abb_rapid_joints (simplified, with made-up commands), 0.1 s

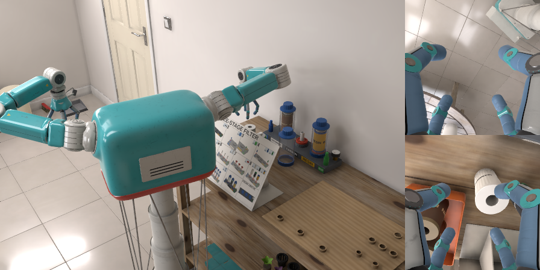R joints 38 96 -56 94 -83 70 28, 372 -578 172, 0 0 -100, -94 34 0, 70, tips 0 -41 123, 41 0 123, 0 42 123, -41 0 123. L joints 76 79 -53 125 -73 98 -31, 355 294 346, 0 0 -100, -9 -100 0, 80, tips 0 46 123, 47 0 123, 0 -47 123, -46 0 123. Torso joints 581. Base. Camera -1408 338 1259, 80 -30 -52, -38 -92 -5
T_ROB_R: MoveAbsJ [38.0,96.4,-55.6,94.1,-82.6,70.2,27.9], v10, fine, tool0;
T_ROB_R: g_MoveTo 69.9;
T_ROB_R: Set_thumb [0.0,-41.5,123.2];
T_ROB_R: Set_index [40.9,0.0,122.7];
T_ROB_R: Set_middle [0.0,41.8,122.9];
T_ROB_R: Set_ring [-41.3,0.0,122.9];
T_ROB_L: MoveAbsJ [76.1,79.4,-52.9,124.5,-73.3,98.4,-30.8], v10, fine, tool0;
T_ROB_L: g_MoveTo 79.7;
T_ROB_L: Set_thumb [0.0,46.3,122.9];
T_ROB_L: Set_index [46.6,0.0,123.0];
T_ROB_L: Set_middle [0.0,-46.8,122.8];
T_ROB_L: Set_ring [-46.0,0.0,122.7];
Set_torso [580.6];
Set_base [0.0,0.0,0.0];

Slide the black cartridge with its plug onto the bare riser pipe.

T_ROB_R: MoveAbsJ [31.3,105.7,-56.7,101.8,-78.4,62.1,26.1], v400, fine, tool0;
T_ROB_R: g_MoveTo 69.7;
T_ROB_R: Set_thumb [0.0,-41.1,123.3];
T_ROB_R: Set_index [41.2,0.0,122.7];
T_ROB_R: Set_middle [0.0,42.1,123.6];
T_ROB_R: Set_ring [-42.0,0.0,123.6];
T_ROB_L: Set_thumb [0.0,45.7,122.9];
T_ROB_L: Set_index [47.0,0.0,123.0];
T_ROB_L: Set_middle [0.0,-47.1,122.8];
T_ROB_L: Set_ring [-45.6,0.0,122.7];
